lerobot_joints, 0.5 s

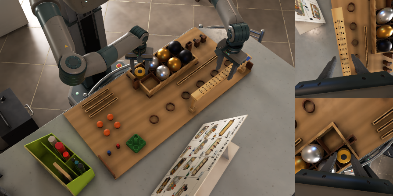R joints 82 21 -100 116 -103 82 -37, 476 -27 952, 0 0 -100, -71 -70 0, 56. L joints 87 19 -82 49 83 -93 -61, 799 213 1063, 0 0 -100, -100 1 0, 62. Torso joints 812. Base. Camera 1197 -598 2181, -40 34 -85, 65 76 0
{"right_j1.pos": 82.4, "right_j2.pos": 20.7, "right_j3.pos": -100.1, "right_j4.pos": 116.3, "right_j5.pos": -102.7, "right_j6.pos": 82.1, "right_j7.pos": -37.2, "right_grip.pos": 44, "left_j1.pos": 87.0, "left_j2.pos": 19.3, "left_j3.pos": -82.2, "left_j4.pos": 49.3, "left_j5.pos": 83.2, "left_j6.pos": -93.2, "left_j7.pos": -61.2, "left_grip.pos": 49, "t1.pos": 812.5, "forward.pos": 0.0, "left.pos": 0.0, "turn_left.pos": 0.0}

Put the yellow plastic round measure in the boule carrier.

{"right_j1.pos": 82.3, "right_j2.pos": 20.6, "right_j3.pos": -100.1, "right_j4.pos": 116.0, "right_j5.pos": -102.7, "right_j6.pos": 82.0, "right_j7.pos": -37.4, "right_grip.pos": 55, "left_j1.pos": 87.0, "left_j2.pos": 19.3, "left_j3.pos": -82.2, "left_j4.pos": 49.3, "left_j5.pos": 83.2, "left_j6.pos": -93.2, "left_j7.pos": -61.2, "left_grip.pos": 49, "t1.pos": 812.5, "forward.pos": 0.0, "left.pos": 0.0, "turn_left.pos": 0.0}
